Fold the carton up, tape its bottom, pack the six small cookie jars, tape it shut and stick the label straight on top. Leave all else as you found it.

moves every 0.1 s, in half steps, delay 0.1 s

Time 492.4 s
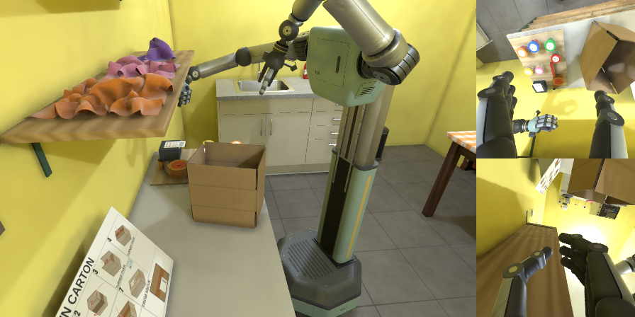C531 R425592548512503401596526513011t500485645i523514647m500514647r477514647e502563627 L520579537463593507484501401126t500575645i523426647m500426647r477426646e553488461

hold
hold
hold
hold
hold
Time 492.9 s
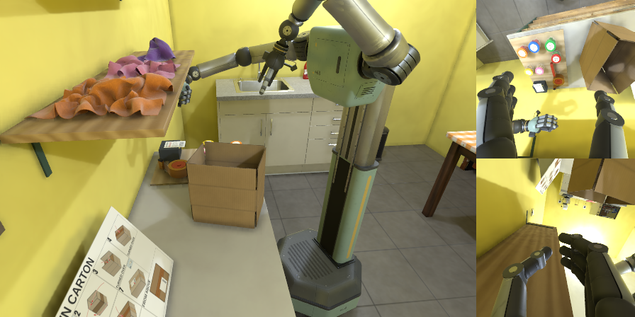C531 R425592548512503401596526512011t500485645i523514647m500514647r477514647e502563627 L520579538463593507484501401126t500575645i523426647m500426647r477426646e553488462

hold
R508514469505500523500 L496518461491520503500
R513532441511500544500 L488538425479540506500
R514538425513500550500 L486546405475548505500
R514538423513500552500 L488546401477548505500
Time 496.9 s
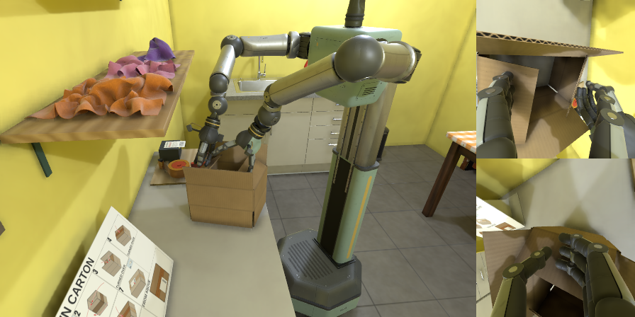C531 R456639479470589466507537593011t500485645i523514647m500514647r477505642e486544571 L487632464449586505415449514126t500575645i523426647m500426647r477421645e560530409

Rr500517508 L472554508490500465500r500514505
R508522496r500520509 L475554507490498465500r500515505
R509516499r500523509 L480550504493498468500r500516506
R513480513497500497500r500525510 L486542504495498482500m500504502r500518507
R519440531491498495500r500525509 L491532501497498495500r500519507
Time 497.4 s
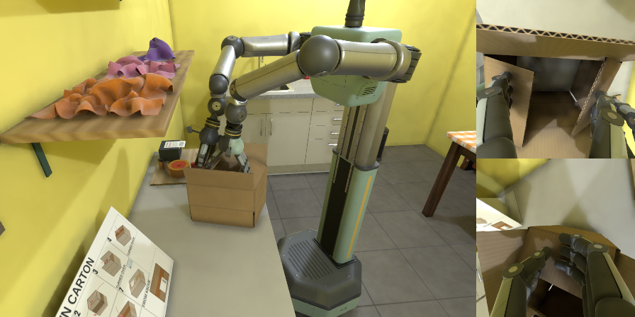C531 R456639479471590467507536593011t500485645i523514647m500514647r477505643e486544570 L482641465489599498402489518126t500575645i523424646m500423645r477420644e543532430

R521408540485498495500r500511503 L498518499497498497500i500502501m500504502r500517506
R523400547485498495500r500493497 L506512502497498495500i500501500
R535422562482498492500r500487496 L505514504497498495500m500499500
R548448574478498489500r500489496 L502520501497498495500r500509502
R558474582477496486500r500494498e534512631 Lt500497502r500508502
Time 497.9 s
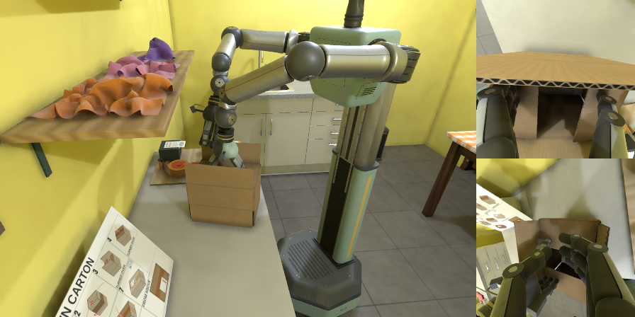C531 R462619491476587456508547588011t500485645i523514647m500514647r477520649e487536594 L481645466497600496402498517126t500578644i523426647m500427647r477431649e539536437

R562490583475496488500e548522633 Lr500507502
R566504582475498488500e560532633 L504514499499500502500t500497501r500507502
R565516573476498488500 Lr500506502
R541546530483498493500 L504508499r500505502
R516576488491498495500 Lr500504502
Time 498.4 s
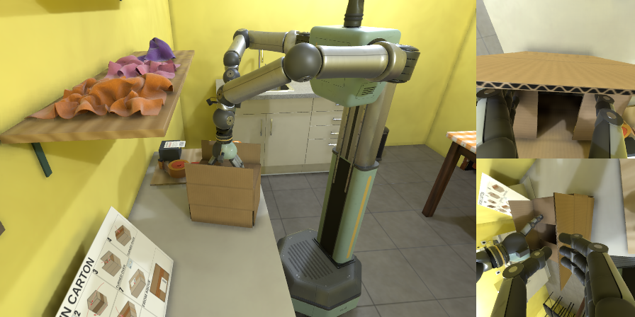C531 R478617513486577437512564576011t500485645i523514647m500514647r477515647e501542629 L481646466499600495402500518126t500576645i523426647m500426647r477430648e538537439

R501556477 Lr500503501
Lr500503501
R503500499 Lr500503501
Lr500503501
Lt500499501r500502501
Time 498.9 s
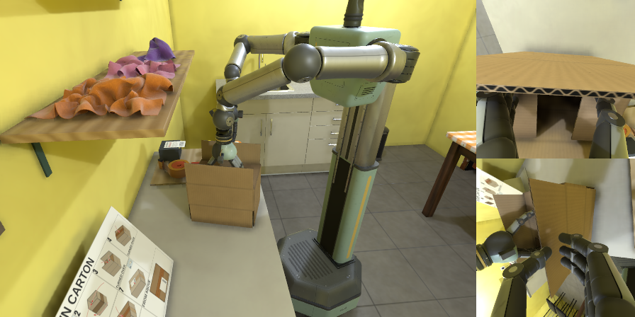C531 R480628510489574434513567573011t500485645i523514647m500514647r477515647e500548629 L480647466499600495402500518126t500575645i523426647m500426647r477429648e538537438

Lr500501500
Lt500499501
R492498485 L505508497r500500499
R477496465500498500500 L505510497
R473500447 L505512497r500499500
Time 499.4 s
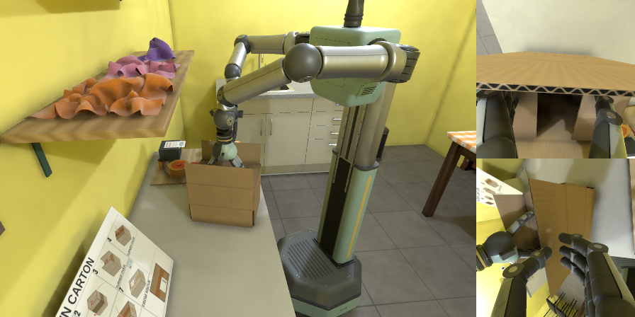C531 R480628511489574434513567573011t500485645i523514647m500514647r477515647e500548628 L480647466499600495402500518126t500575645i523426647m500426647r477429647e538537438

R480504437502498501500t500499500e464502434
R487512435e467504433 Lr500499501
R491522436499500502500t500496501e472510436 Lt500501499r500499500
R494538446t500495502
R496550455t500494502
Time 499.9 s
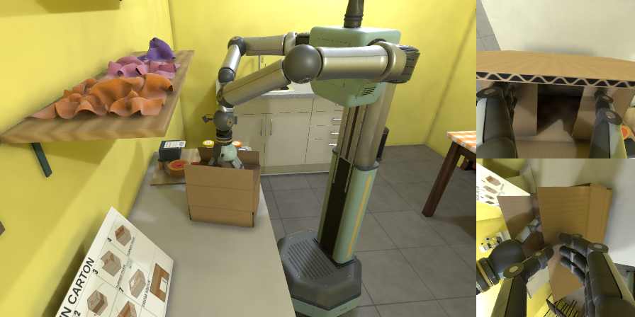C531 R474630495490574434512567573008t500488643i523514647m500514647r477515647e492549612 L480648466499600495402500517126t500575645i523426647m500426647r477426647e538538439

R498552468t500495502
R500548479i500501500
R501544490t500500501
R503540497t500502500i500503501m500503501
R504530501i500504501r500503501
